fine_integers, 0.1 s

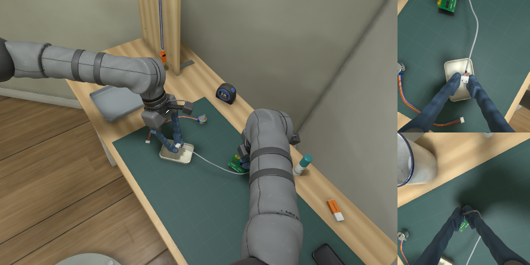R 715 -231 823, 20 10 -97, -48 -85 -18, 2. L 607 -37 834, 5 -35 -93, -99 -15 0, 13. Camera 304 -325 1496, 48 33 -81, 64 -76 7
71511,-23125,82314,-28806,7783,-2538,187,60747,-3658,83408,21858,-18699,3976,1313

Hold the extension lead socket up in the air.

72149,-21657,82312,-29685,4404,-2890,0,60890,-3840,83314,22064,-18739,3923,850
